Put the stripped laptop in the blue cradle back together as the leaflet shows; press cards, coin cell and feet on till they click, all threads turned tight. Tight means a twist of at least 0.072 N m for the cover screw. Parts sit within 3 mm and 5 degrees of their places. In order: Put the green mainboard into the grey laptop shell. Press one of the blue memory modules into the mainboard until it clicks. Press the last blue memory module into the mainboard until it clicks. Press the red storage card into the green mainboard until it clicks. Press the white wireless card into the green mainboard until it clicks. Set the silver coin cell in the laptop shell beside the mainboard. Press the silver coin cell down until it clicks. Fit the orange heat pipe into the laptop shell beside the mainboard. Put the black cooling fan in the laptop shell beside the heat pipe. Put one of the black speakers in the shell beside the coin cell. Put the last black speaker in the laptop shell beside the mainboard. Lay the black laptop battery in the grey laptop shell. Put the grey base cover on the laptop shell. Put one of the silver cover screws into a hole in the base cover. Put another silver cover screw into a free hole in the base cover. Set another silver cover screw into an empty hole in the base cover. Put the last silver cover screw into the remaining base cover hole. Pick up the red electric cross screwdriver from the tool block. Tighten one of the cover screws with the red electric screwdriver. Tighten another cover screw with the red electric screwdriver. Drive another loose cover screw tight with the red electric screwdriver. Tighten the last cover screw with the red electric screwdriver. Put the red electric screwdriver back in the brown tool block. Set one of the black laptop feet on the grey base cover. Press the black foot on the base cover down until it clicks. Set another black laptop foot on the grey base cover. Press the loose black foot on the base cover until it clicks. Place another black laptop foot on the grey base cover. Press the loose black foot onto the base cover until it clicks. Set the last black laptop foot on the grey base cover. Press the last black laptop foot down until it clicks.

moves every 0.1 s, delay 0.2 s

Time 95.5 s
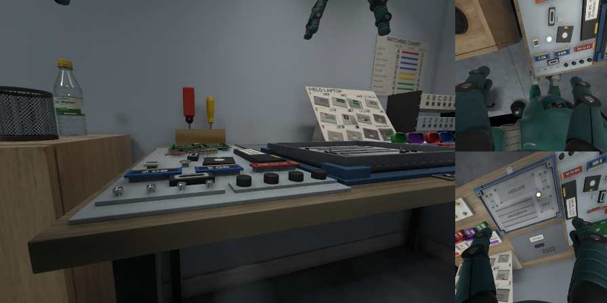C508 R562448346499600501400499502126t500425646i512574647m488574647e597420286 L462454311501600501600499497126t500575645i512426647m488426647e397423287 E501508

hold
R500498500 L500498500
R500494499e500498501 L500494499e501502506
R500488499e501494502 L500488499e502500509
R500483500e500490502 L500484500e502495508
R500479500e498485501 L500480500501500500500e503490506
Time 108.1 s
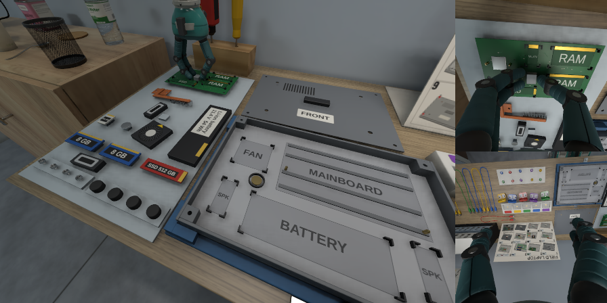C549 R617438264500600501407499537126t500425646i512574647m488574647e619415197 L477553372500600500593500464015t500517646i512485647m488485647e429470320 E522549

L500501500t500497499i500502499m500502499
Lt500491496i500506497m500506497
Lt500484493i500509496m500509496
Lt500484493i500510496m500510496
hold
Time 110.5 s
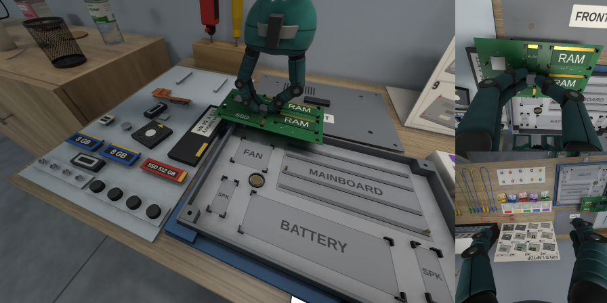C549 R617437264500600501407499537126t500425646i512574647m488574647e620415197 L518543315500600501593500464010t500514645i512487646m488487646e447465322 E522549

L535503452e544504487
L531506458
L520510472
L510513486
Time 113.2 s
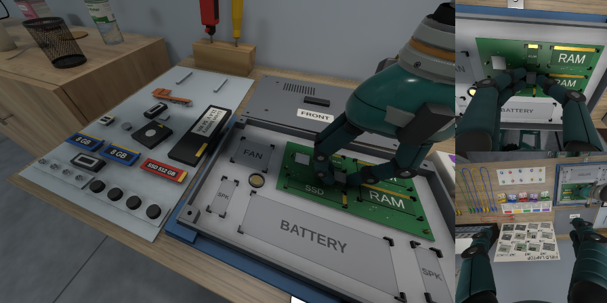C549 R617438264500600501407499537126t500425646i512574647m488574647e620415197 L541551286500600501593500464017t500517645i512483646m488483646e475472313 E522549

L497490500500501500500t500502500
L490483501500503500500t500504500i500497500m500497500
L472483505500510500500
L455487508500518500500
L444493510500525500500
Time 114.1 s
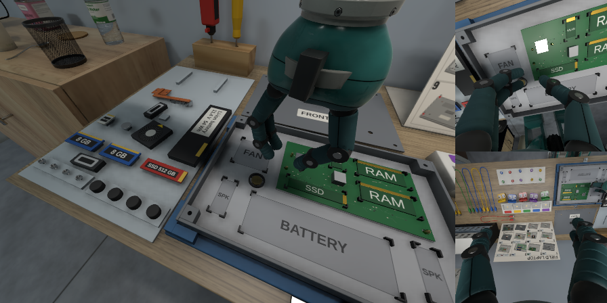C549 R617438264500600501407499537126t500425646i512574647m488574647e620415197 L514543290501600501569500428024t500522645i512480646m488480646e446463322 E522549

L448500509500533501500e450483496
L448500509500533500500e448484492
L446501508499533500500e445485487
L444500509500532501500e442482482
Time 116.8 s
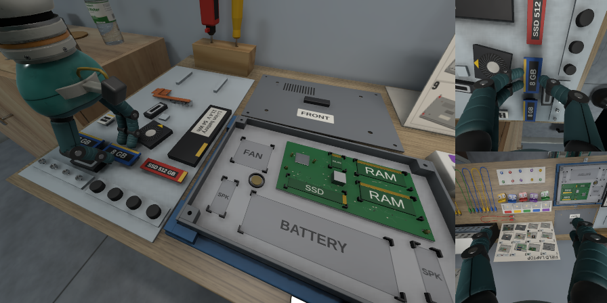C549 R617438264500600501407499537126t500425646i512574647m488574647e619415197 L452553301500600501463501407020t500519645i512482646m488482646e391452305 E522549

Lt500495500i500504500m500504500
Lt500495500i500504500m500504500
Lt500495500i500505500m500505500
Lt500497499i500502499m500502499
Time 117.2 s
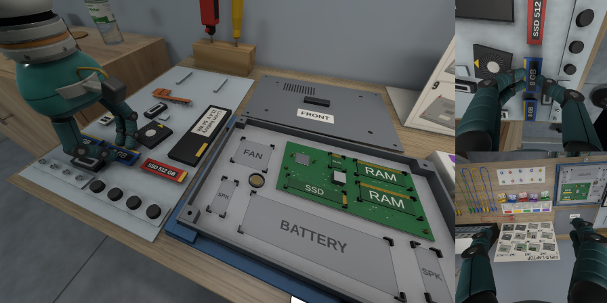C549 R617438264500600501407499537126t500425646i512574647m488574647e619415197 L452553301500600501463501407013t500515646i512485647m488485647e391452305 E522549

Lt500493497i500505498m500505498
Lt500490495i500507496m500507496
Lm500507497
hold
Li500508497
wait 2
L501493500
L504484500
L517478498e510489506
L533477496e527494517
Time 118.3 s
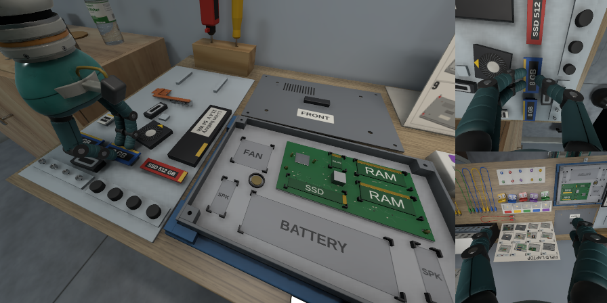C549 R617438264500600501407499537126t500425646i512574647m488574647e620415197 L452551301500600501463501407012t500514646i512485647m488485647e390450304 E522549

L549484494500500501500e546502529
L559494493e560510533
L564499493e566512529
L564499493e567511521
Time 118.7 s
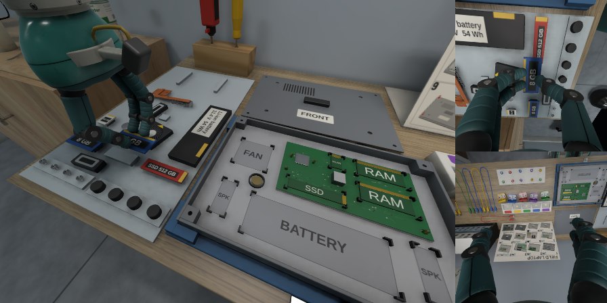C549 R617438264500600501407499537126t500425646i512574647m488574647e620415197 L465543300500600501463501407012t500514646i512485647m488485647e401449311 E522549

L563500493e566511514
L564501493e564511508
L564500493e563510502
L564500493e561509497
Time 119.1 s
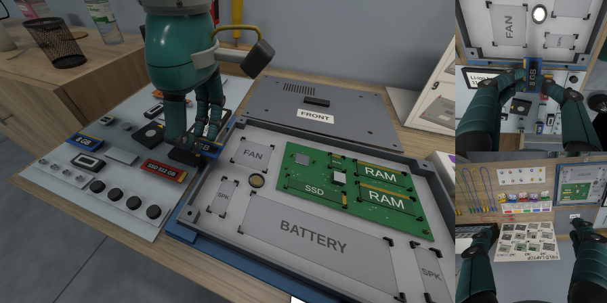C549 R617438264500600501407500537126t500425646i512574647m488574647e620415197 L497543296500600501463501407012t500514646i512485647m488485647e438455322 E522549

L564500493e559509492
L564500492e557509486
L564500492e555509482
L562501493
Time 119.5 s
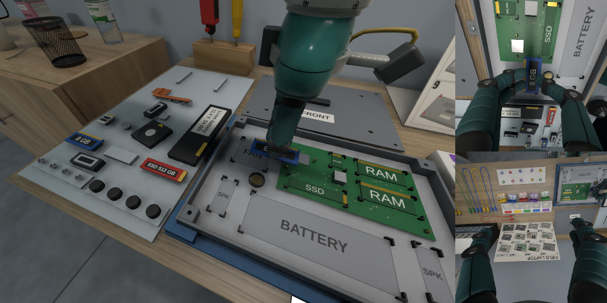C549 R617437264500600501407500537126t500425646i512574647m488574647e619415197 L525543293500600500463500407012t500514646i512485647m488485647e464459319 E522549

L559503494
L553504495
L536508496
L519511498
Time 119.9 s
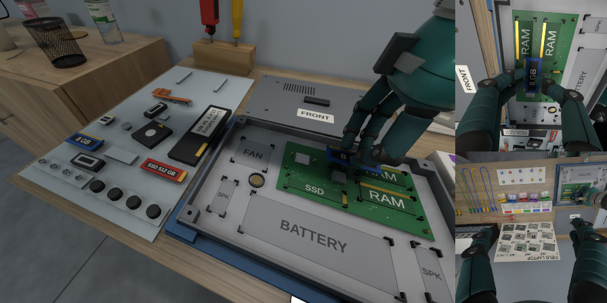C549 R617438264500600501407500537126t500425646i512574647m488574647e619415197 L552544290499600500463500407012t500514646i512485647m488485647e486464308 E522549

L507508501
hold
hold
hold
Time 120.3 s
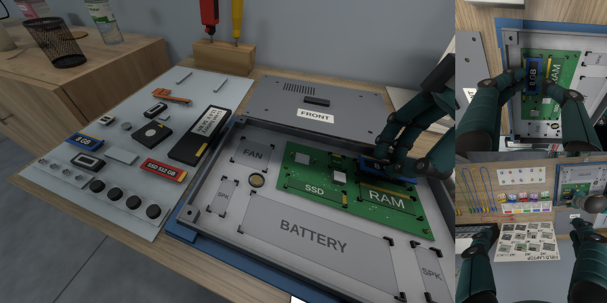C549 R617438264500600501407499537126t500425646i512574647m488574647e620415197 L559547289500600500463500407012t500514646i512485647m488485647e490467305 E522549

hold
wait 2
L501503499
L501505498
L501505498
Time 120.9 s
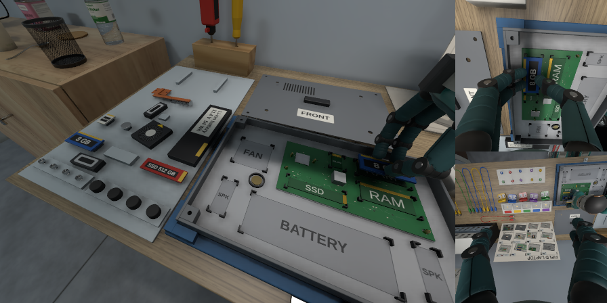C549 R617438264500600501407499537126t500425646i512574647m488574647e620415197 L559547289500600500463501407012t500514646i512485647m488485647e490467305 E522549

L500504499
hold
hold
L500500500
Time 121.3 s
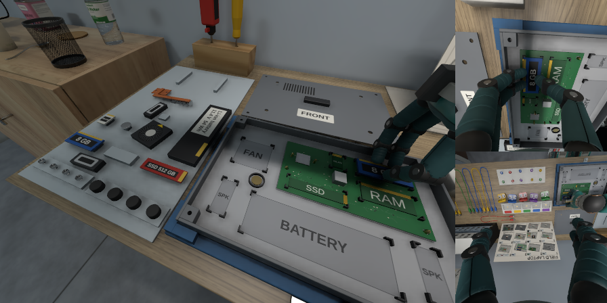C549 R617438264500600501407499537126t500425646i512574647m488574647e620415197 L560549289500600501463501407012t500514646i512485647m488485647e490468304 E522549

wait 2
L500503500
L500506500
L500508500
L500511500
L500513500
L500514500
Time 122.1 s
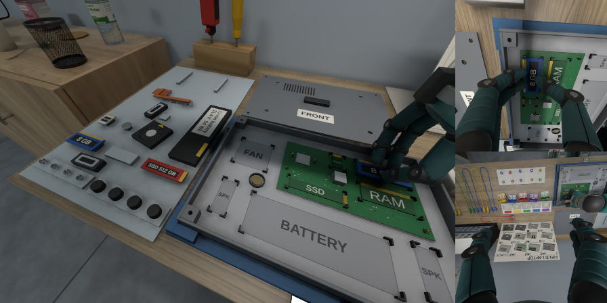C549 R617438264500600501407499537126t500425646i512574647m488574647e620415197 L560550289500600501463501407013t500515645i512485646m488485646e491468304 E522549

L499515500
hold
L499515500
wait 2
L500500500t500491497i500506498m500506498
Lt500497499i500502500m500502500
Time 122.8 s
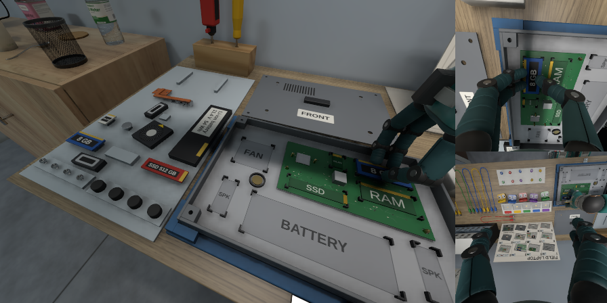C549 R617438264500600501407500537126t500425646i512574647m488574647e620415198 L560550289501600500463501407013t500515645i512485646m488485646e491469304 E522549

L500500500t500504500i500497500m500497500
Lt500506501i500495501m500495501
Lt500507501i500494501m500494501
Li500496500m500496500
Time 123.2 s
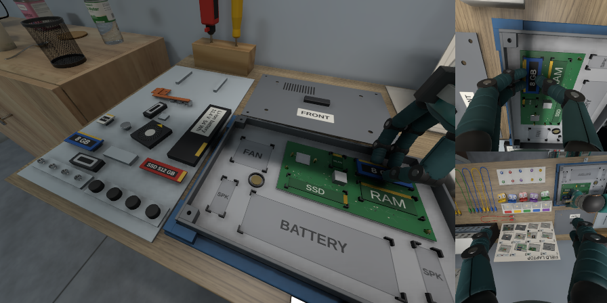C549 R617437264500600501407499537126t500425646i512574647m488574647e620415197 L560549289500600501463501407017t500517645i512483646m488483646e491468304 E522549

Lt500502500
hold
L499499500
L495491500
L488483502
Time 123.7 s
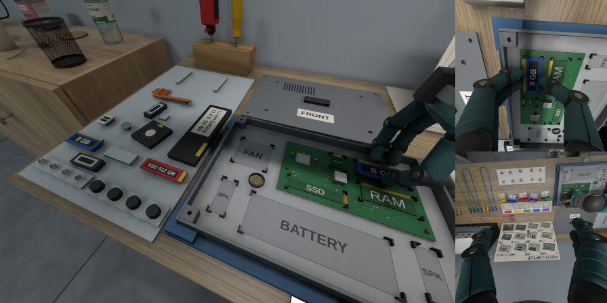C549 R617437264500600501407499537126t500425646i512574647m488574647e619415197 L560550289500600501463501407025t500522646i512480646m488480646e490468304 E522549

L470484505
L451490508
L440495510
L437498510499500501500
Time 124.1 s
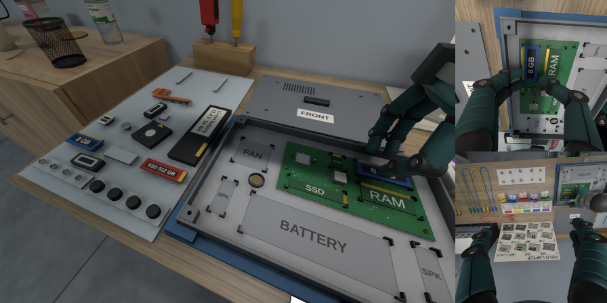C549 R617437264500600501407499537126t500425646i512574647m488574647e619415197 L553544290500600501463501407025t500521646i512480646m488480646e484464309 E522549

L436500510
L435501510
L436500510
L436500510
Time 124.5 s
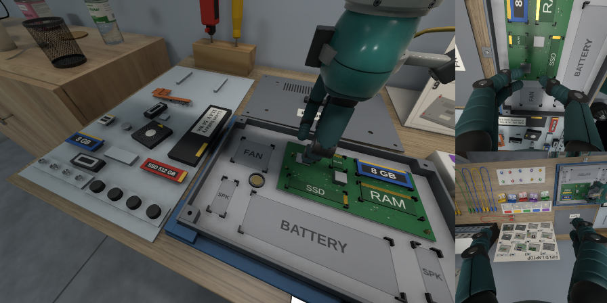C549 R617437264500600501407499537126t500425646i512574647m488574647e619415197 L523543295500600501463501407025t500521646i512480646m488479646e454458321 E522549

L436500510e439488499
L436501510e437487493
L437500510e436488487
L436500510e435488480
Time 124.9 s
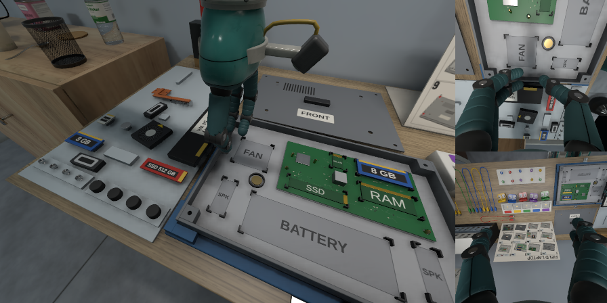C549 R617437264500600501407499537126t500425646i512574647m488574647e620415197 L498543299500600501463501407025t500521646i512480646m488479646e433455322 E522549

L436501510e436487474
L437500511e438485467
L437500511
L437500511
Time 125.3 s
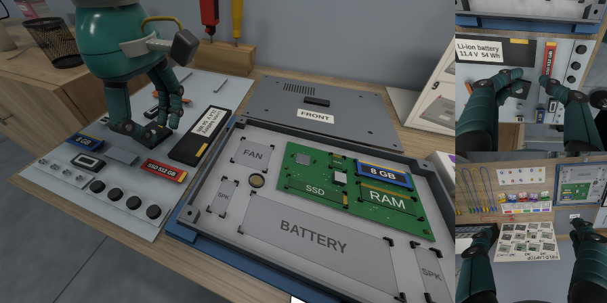C549 R617438264500600501407499537126t500425646i512574647m488574647e620415197 L469543303500600501463501407025t500521646i512480646m488479646e404450313 E522549

L440502509
L447504509500501500500
L464507507
L480510504
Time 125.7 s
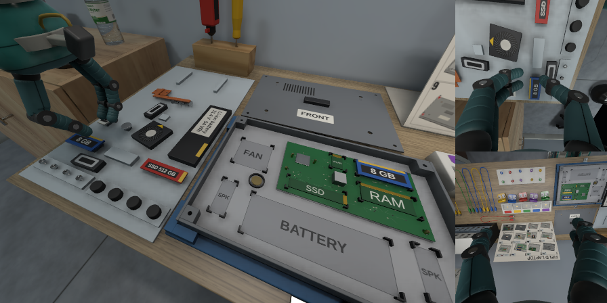C549 R617438264500600501407499537126t500425646i512574647m488574647e620415197 L442543307500600500463500407025t500521646i512480646m488479646e381444295 E522549

L492507502
hold
L500500500
hold
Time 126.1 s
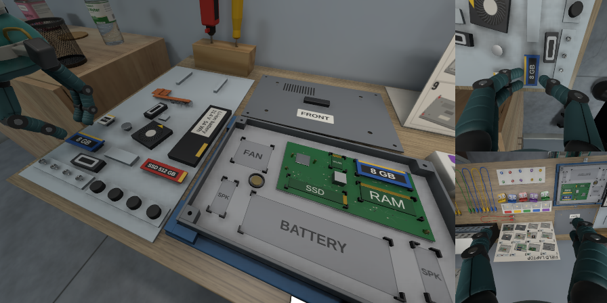C549 R617438264500600501407499537126t500425646i512574647m488574647e619415197 L431546309500600500462500407025t500521646i512480646m488479646e376443288 E522549

hold
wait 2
L500508501500499500500
L500515501
L500517500
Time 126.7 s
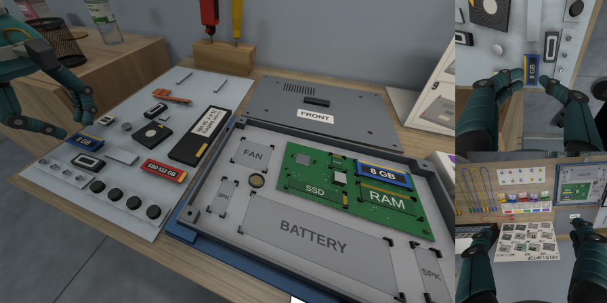C549 R617438264500600501407499537126t500425646i512574647m488574647e619415197 L431547309500600501462500407025t500521646i512480646m488479646e376443288 E522549

L500514500
L500508500
hold
hold
